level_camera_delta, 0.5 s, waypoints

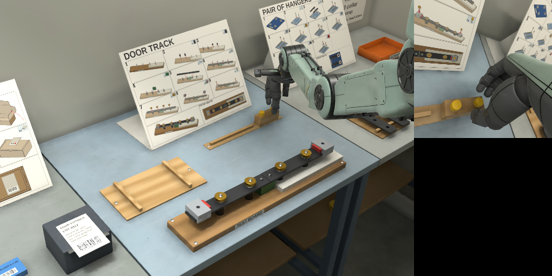R 248 904 1491, 0 100 0, -2 0 100, 36, tips 20 29 149, 31 83 150, 9 84 150, -13 48 80. Base. Camera 1812, 2 57 82, 100 -4 0

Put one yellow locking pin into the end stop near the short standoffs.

R500504500500500500493t500505500i500496500m500494500r499500500 B500500500
